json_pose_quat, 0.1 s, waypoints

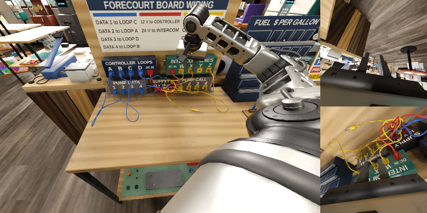R 417 -492 234, 23 -36 -91, 85 53 0, 25. L 445 329 242, 65 0 -76, 0 100 0, 27. Base. Head -40 43. Camera 103 -53 472, 56 -47 -68, -64 -77 0
{"right": {"position": [0.417, -0.492, 0.234], "rotation": [0.191, 0.475, 0.853, -0.104], "gripper": 0.025}, "left": {"position": [0.445, 0.329, 0.242], "rotation": [0.344, 0.001, 0.939, 0.000], "gripper": 0.027}, "base": [0.000, 0.000, 0.000], "head": [-0.696, 0.751]}

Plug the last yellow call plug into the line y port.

{"right": {"position": [0.389, -0.500, 0.226], "rotation": [0.158, 0.574, 0.796, -0.111]}, "left": {"rotation": [0.343, -0.001, 0.939, 0.002]}, "head": [-0.679, 0.750]}
